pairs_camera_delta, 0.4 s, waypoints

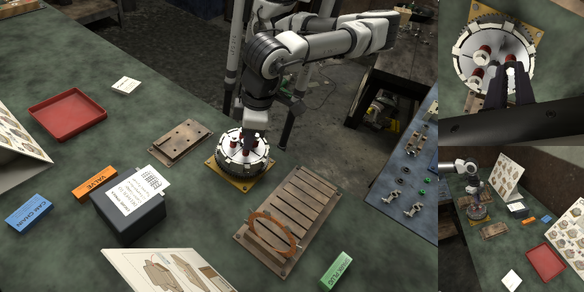R 68 -10 678, -7 67 74, -10 73 -67, 11. Base. Camera 610, 7 -67 -74

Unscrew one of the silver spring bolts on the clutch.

position x=+0 y=+0 z=+0 rotation rx=+1.3 ry=-13.0 rz=-14.4 grip=+15 | base forward=+0 left=+0 turn_left=+0.0
